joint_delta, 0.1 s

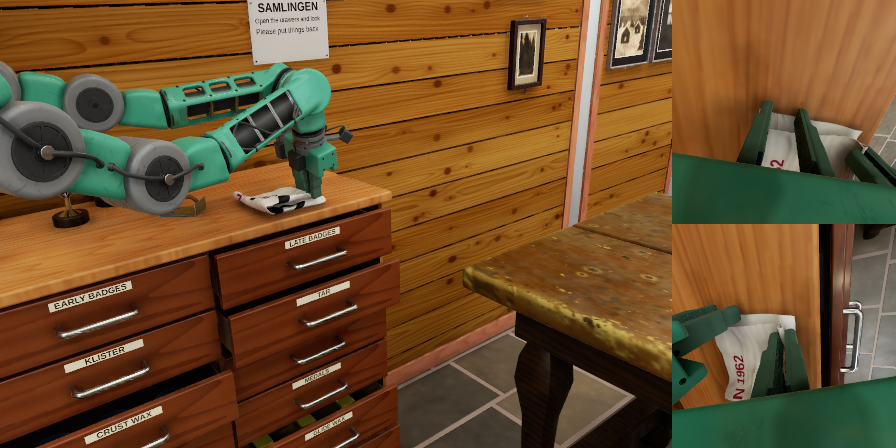R joints -16 35 17 53 158 107 163, 649 -1 966, 22 27 -94, 4 -96 -27, 6. L joints -12 55 8 32 147 105 148, 690 88 952, 14 -3 -99, -20 -98 0, 29. Torso joints 348. Base. Camera -17 -904 1309, 59 73 -34, 77 -64 -5

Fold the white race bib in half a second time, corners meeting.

R502510495491503493500494 L500498500501500499500501 B500500500
